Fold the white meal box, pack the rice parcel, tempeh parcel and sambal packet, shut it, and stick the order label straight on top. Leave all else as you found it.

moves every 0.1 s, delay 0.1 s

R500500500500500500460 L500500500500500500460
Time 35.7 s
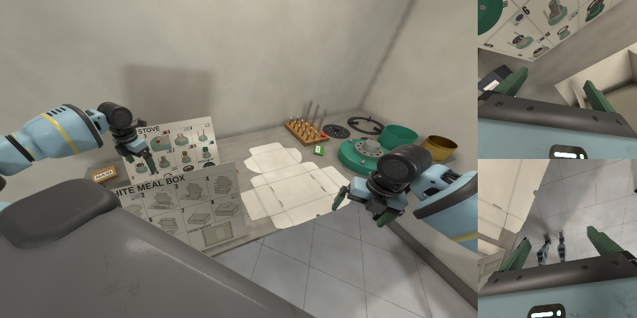C542 R583619313501600500590500456110e614573243 L402620366500600499590499455110e367559297 E526542

R500499500500500500460 L509496497500500500460
R499497499500500500460 L523489493500500500460
R498495499500500500460 L536483490500500500460
R498495498500500500460 L544479488500500500460
R498495498500500500460 L548477487500500500460
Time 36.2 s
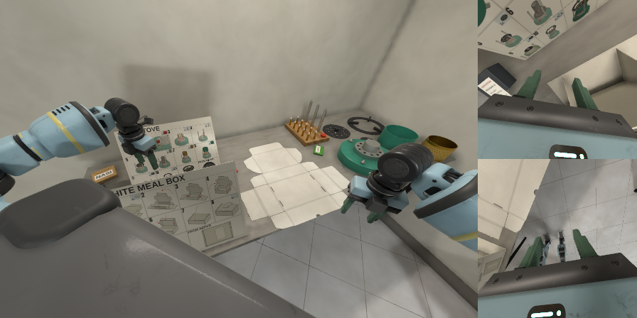C542 R582618313501600501590500456052e614573243 L413614363500600500590500455055e369561299 E526542

R498494498500500500460 L548477487500500500460
R498493498500500500470 L548477486500500500467e521513521
R497493498 L548477486e521503522
R497492498 L548477486e523496524
R497491498 L548477487499500499500e525492525
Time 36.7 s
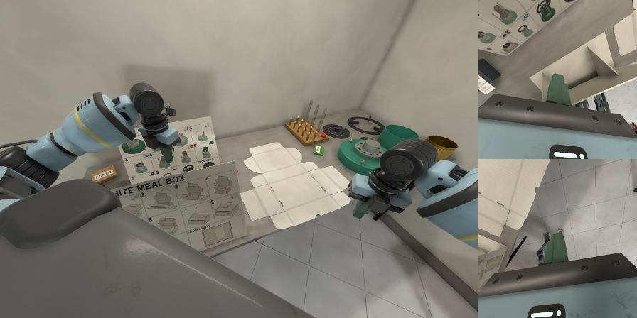C542 R581613311501600501590500456000e614571243 L441600354500600500589500455000e381568311 E526542

R496493497 L548479486e528490525
R496492498 L548479487e530486525
R497491498500500501500 L550481487e532483525
R497494497 L551487487e534482523
R498493498 L553492488e536480521
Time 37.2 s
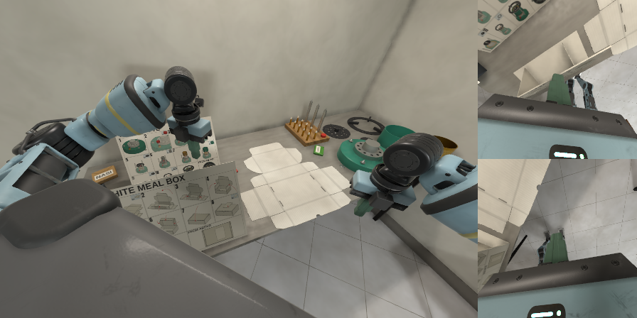C542 R579610310500600500590500456000e615570243 L468590347500600499589500455000e398561325 E526542

R498492499e502492501 L554496489e538478519
R498496498e503491501 L553504490e541486517
R498495498500501500500e503490501 L553507491e544494514
R498494499e501492500 L553510491e544493511
R498496499 L551512491e544495508
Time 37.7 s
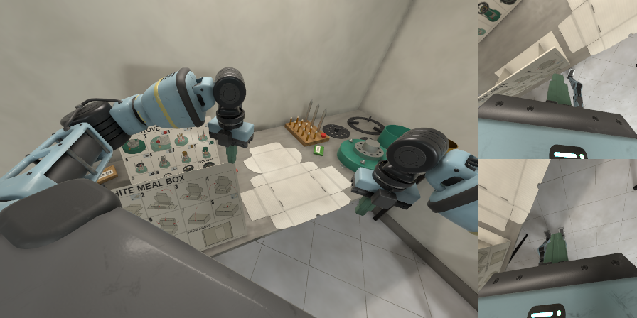C542 R578606309500600500589500455000e616566243 L496592341500600499589500455000e421553333 E526542

R498496499 L545511493e541500505
R498497499 L537510494e534504503
R499496499 L523505496
R499499499 L509502498
L501500500
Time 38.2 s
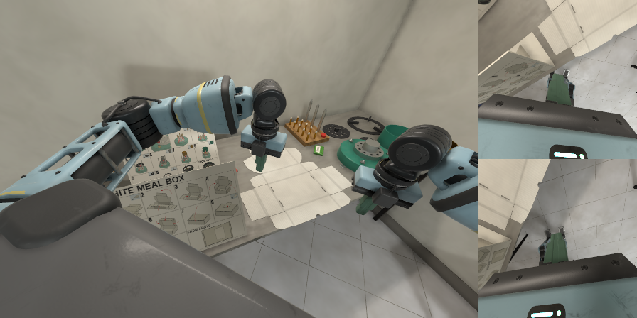C542 R577605308500600500589500455000e616565243 L512596338500600499589500455000e435553334 E526542

hold
hold
L500500500501500500500
B501498502
B502495504
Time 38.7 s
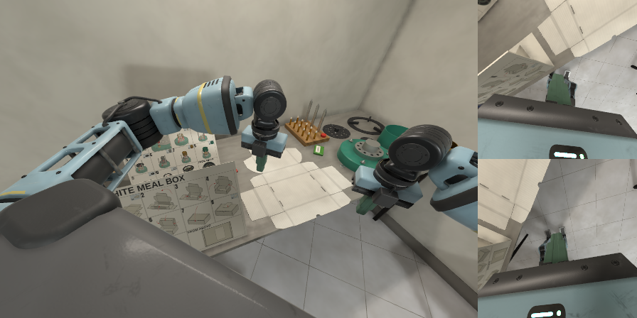C542 R577605308500600500589500455000e616565243 L512596338500600500589500455000e436554334 E526542

B503492506
B505490508
R501500500 B506487511
B506485513
B507483514
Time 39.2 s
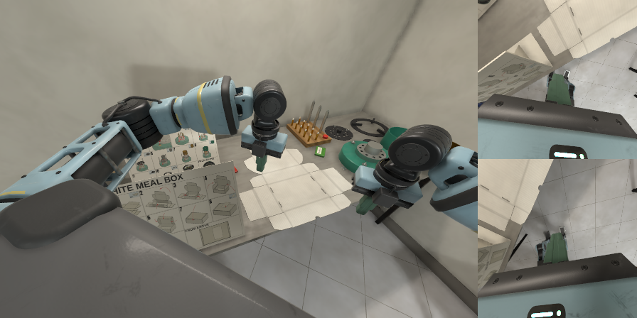C542 R577605308500600500589500455000e615565242 L512596338500600500589500455000e436554335 E526542

B509481515
B510479518
B510477520
B511474521
B512472522
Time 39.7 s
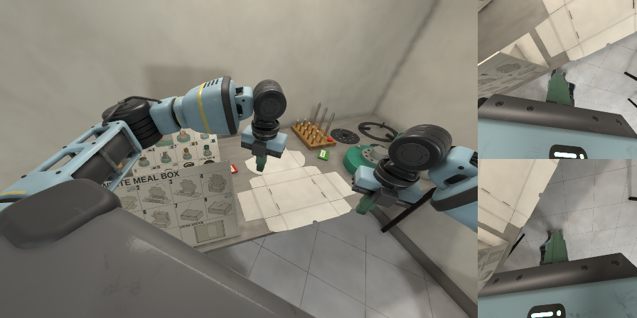C542 R577605308500600500589500455000e615565242 L512596338500600500589500455000e435554335 E526542

B513471524
B514470525
B515468527
B516466528
B516465529
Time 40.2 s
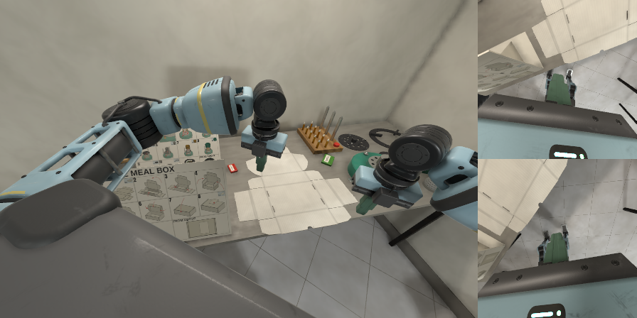C542 R577605309500600500589500455000e616565243 L512596338500600500589500455000e436554334 E526542

B516464530
B517463531
B518462532
B518461532
B518461533
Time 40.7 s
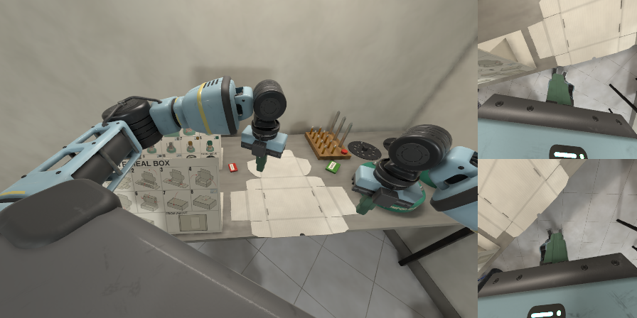C542 R577605309500600500589500455000e616565243 L512596338500600500589500455000e436554334 E526542

B518460533
B518460533
B519459534
B519460534
B519460533
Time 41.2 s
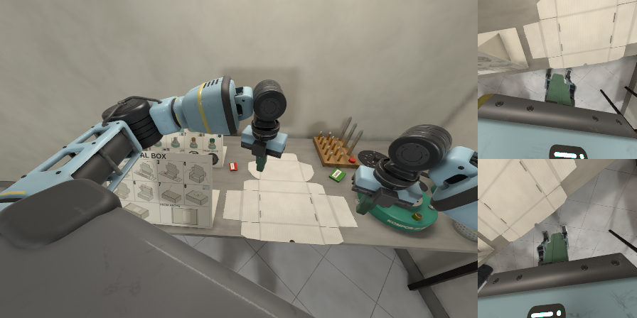C542 R577605309500600500589500455000e616565243 L512596338500600500589500455000e436554335 E526542

B518461533
B518461533
B518461532
B517461532
B517463531
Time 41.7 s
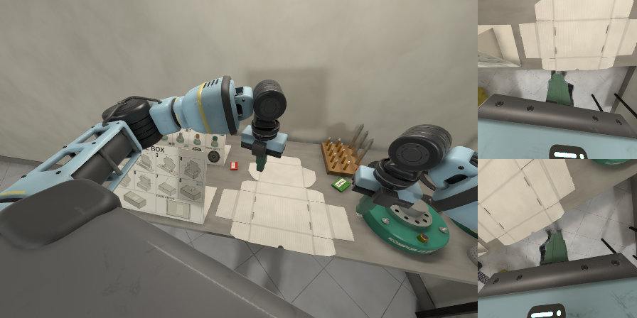C542 R577605309500600500589500455000e614565242 L512596338500600500589500455000e435554335 E526542

B517464530
B516465529
B515466528
B515468527
B514469526
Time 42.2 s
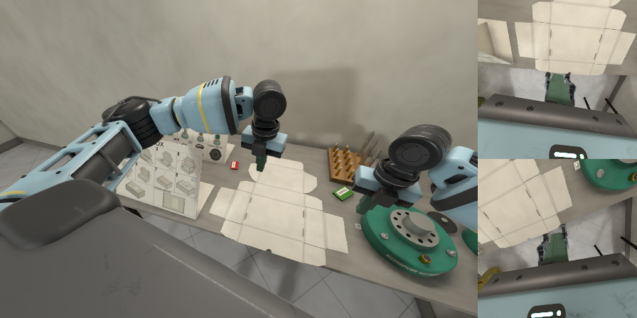C542 R577605309500600500589500455000e616565243 L512596338500600500589500455000e436554335 E526542

B513471524
B512473522
B511475521
B510477520
B510478518
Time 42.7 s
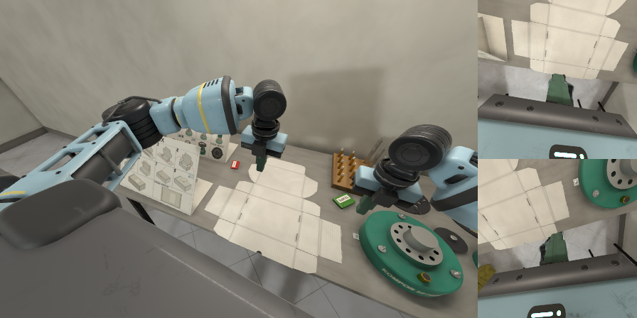C542 R577605309500600500589500455000e616565243 L512596338500600500589500455000e436554334 E526542

B509480516
B508483514
B506486512
B505488510
B504490508
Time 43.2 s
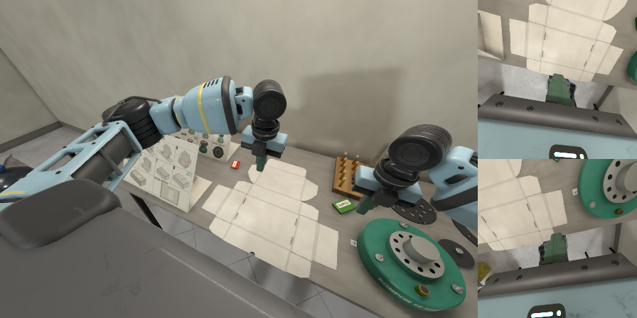C542 R577605309500600500589500455000e615565243 L512596338500600500589500455000e435554335 E526542

B503492506
B502495504
hold
hold
hold
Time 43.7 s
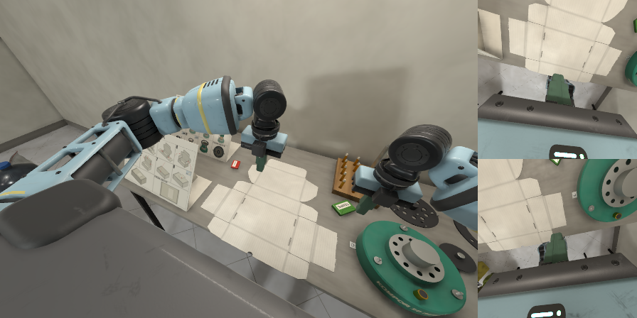C542 R577605309500600500589500455000e616565243 L512596338500600500589500455000e436554334 E526542

hold
hold
R500502500 L500502500
R499509500499500500500e499516503 L500509500499500500500e502518502
R499520499498500501500e500535506 L500520500498500501500e505537506
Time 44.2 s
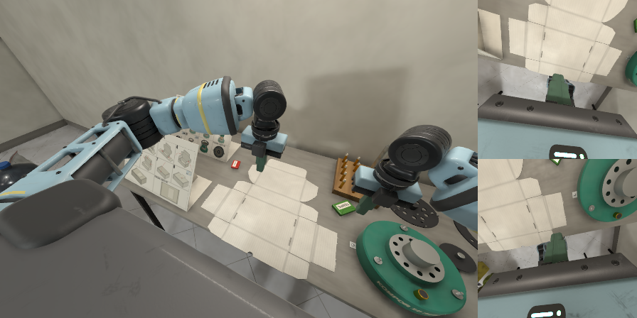C542 R577605308500600500589500455000e615567243 L512597338500600500589500455000e436556334 E526542

R499529499e501547508 L500529499e507549509
R500527500e501547507 L500527500e506550508
R500523500e500541507 L500523500e505544506
R499518500e500535507 L500519499e505536506
R499517501e500533507 L500518499e506534505
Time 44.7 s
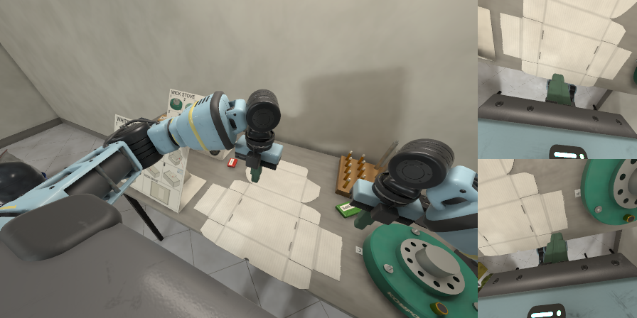C542 R572606298499600499589500455000e611576237 L507598328499600498589500455000e434566328 E526542

R500517501501499500500e501530506 L500517500e506534504
R501516501e503525505 L500516501501500500500e506532504
R501511500501500499500e504519506 L501511500e505524505
R500506500e503512506 L501506500501500500500e503514505
R500500501 L500499500
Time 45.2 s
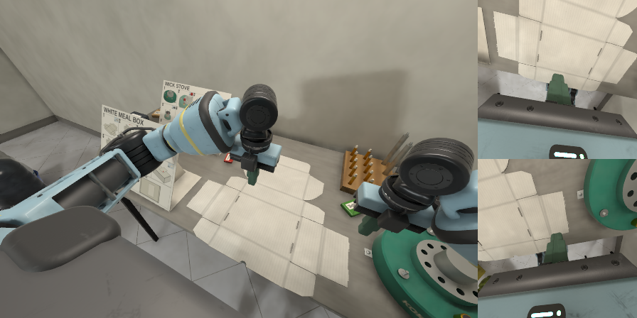C542 R570600293500600500589500455000e610576234 L505592323500600500589500455000e434568325 E526542

hold
hold
L500503500500500500500
hold
E492506
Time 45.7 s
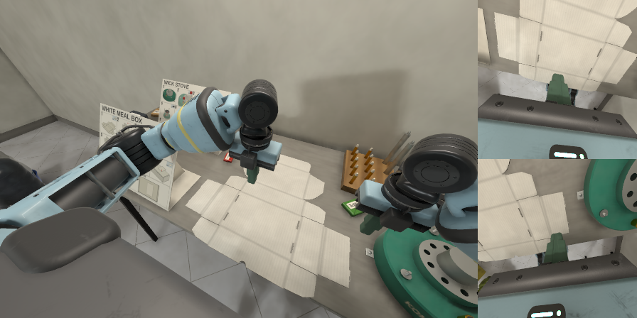C542 R570600293500600500589500455000e610575235 L505591323500600500589500455000e434567325 E526542

E469523
E441543
R500500500 E423557
E426554
E449537
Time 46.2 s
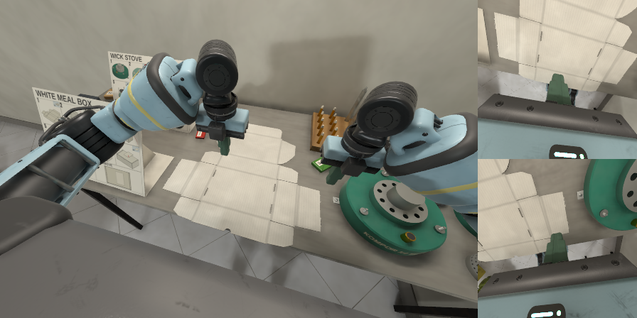C554 R549595313500600500598500481000e603571268 L478587324500600500598500481000e409563307 E510554

hold
hold
hold
hold
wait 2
R486509500e495496505 L497513501e491498497
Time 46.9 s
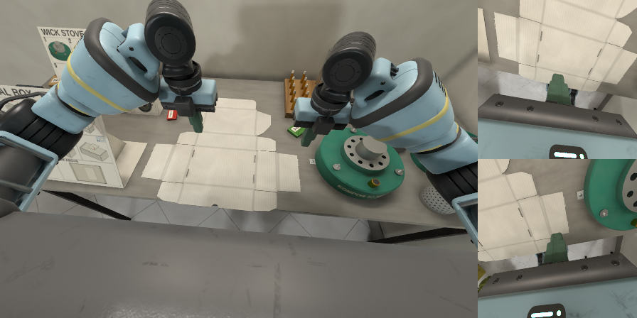C558 R541594319500600500600500490000e599570279 L470585323500600500600500491000e403562299 E505558

R471519501e488491511 L493528502e482495494
R460525503e481488515 L488539503e477493491
R455528504501501500500e476486517 L487544503500501499500e478499490
R454530503e470491517 L487547502e483510489
R453530503500501500500e464503514 L487548502e487518489
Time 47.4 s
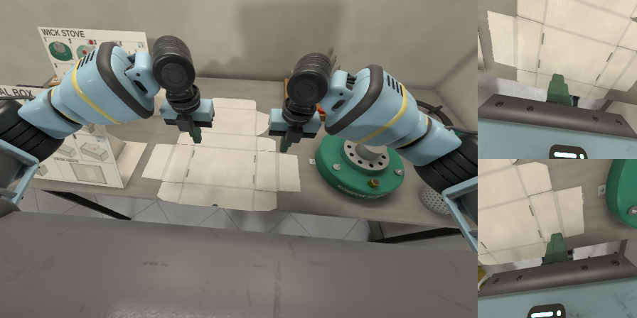C558 R523606320500600501600500490000e589565286 L465603324500600500600500490000e393562295 E505558

R453530504e459511511 L489546503e491519489
R456532504 L491545503500501500500e495518491
R468536504501500500500 L495541503
R483539503 L498535503
R494534503 L500527502
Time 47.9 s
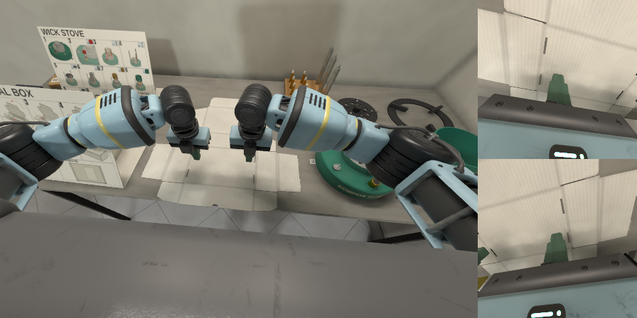C558 R501623322501600500599499490000e571572289 L461626325500600500599500489000e391571291 E505558

R499526502 L501519501
R501518502 L501513500
R502514500 L501511500
R509507499 L509506499
R518505498 L518505498
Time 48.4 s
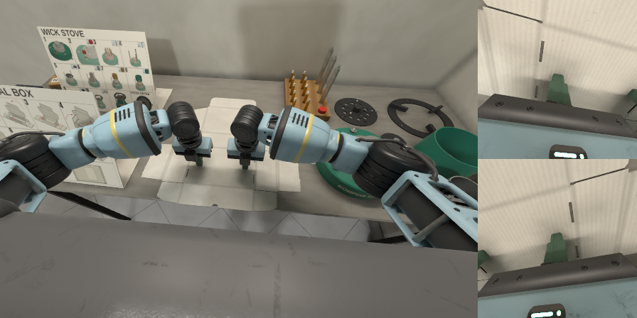C558 R501634323500600501599500490000e570576288 L461634326500600500599500489000e393574291 E505558

R523505498 L523505498
R523503497e520498496 L521503498
R517490496e516492499 L511490496
R513477493e516489500 L498477494
R517471482e524490496 L480471487
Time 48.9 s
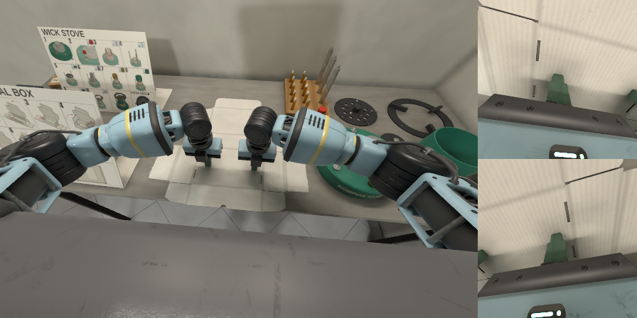C558 R510631321500600501599500490000e580574286 L468632324500600500599500489000e397573293 E505558

R528478470499500500500e536494489 L466478478
R534485465e541496484 L459485473
R536490463 L458490472
R536491463 L457491472e458485470
R536492463 L458492472e461486467
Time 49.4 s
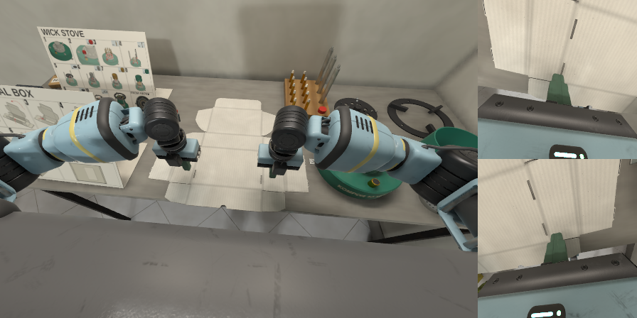C558 R524622307500600501599500490000e596572280 L452623313500600500599500489000e380568284 E505558

R534499465 L460499474e465490464
R529509470 L466509478
R517520482 L480519488
R506525494 L493524496
R501517500 L499518500
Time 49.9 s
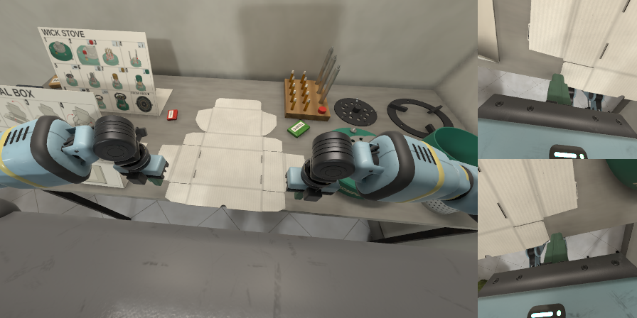C558 R539624291500600501599500490000e613572267 L433625302500600500599500489000e364564268 E505558

R500506500
hold
R500500500
R499501501 L500501500
R494509502 L498509500
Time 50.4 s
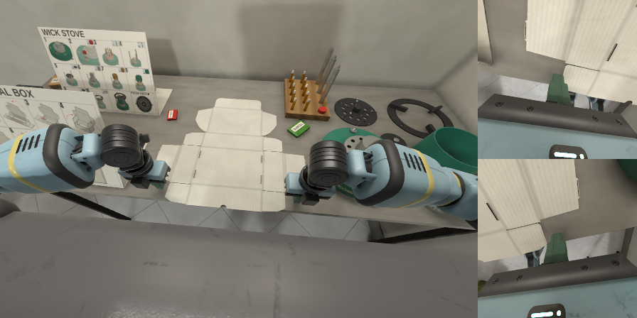C558 R539628291500600501599500490000e612574266 L433629302500600500599500489000e364566267 E505558

R490516502499500500500 L496516499
R490516501 L499516498
R493511501 L503512499
R494506501 L507507499
R493502501 L507502499
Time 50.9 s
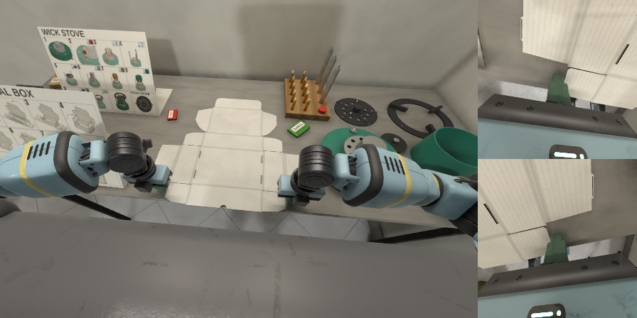C558 R536634292500600500599500490000e609578267 L433635301500600500599500489000e365568266 E505558

R493501501 L507501500
R495500501 L504500500
R495496501 L504496500
R495492501 L504492499
R495488500 L505488499
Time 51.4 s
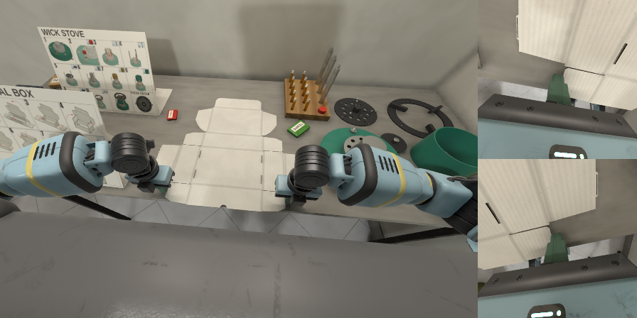C558 R534634292502600500599498489000e607578269 L434634301499600500599501490000e365568268 E505558

R494486500 L506486499
R492485501 L508485499
R490484501e496492508 L510484499
R488485501 L512485499500500498500
R490489501 L511489499
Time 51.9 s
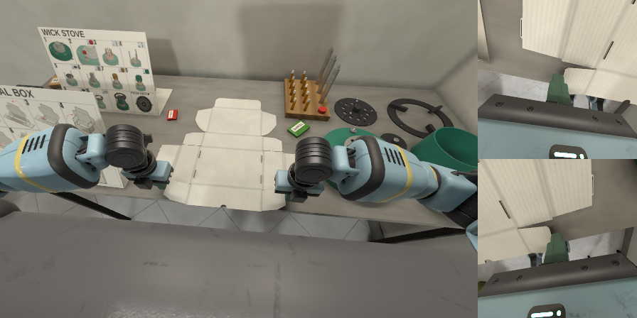C558 R532626292502600500599498489000e605574272 L436627301499600500599501490000e366567270 E505558

R500501500 L500502500
R510514499 L489515501
R511523499 L489523501
R506523499 L495523501
R499515500 L501516500
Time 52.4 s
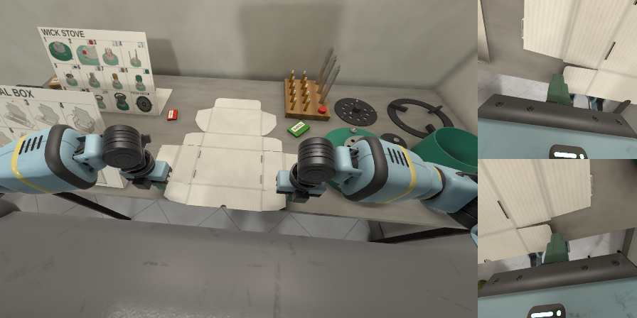C558 R534631292500600500599500489000e608577269 L434632301500600500599500490000e365568267 E505558

R494505500501500501500 L506505499
R492493501501500504500 L508493500500500496500
R489485501501500508500 L511485499500500492500e495491499
R484481502501500510500 L516481498499500490500
R479480502501500511500 L521480497499500490500
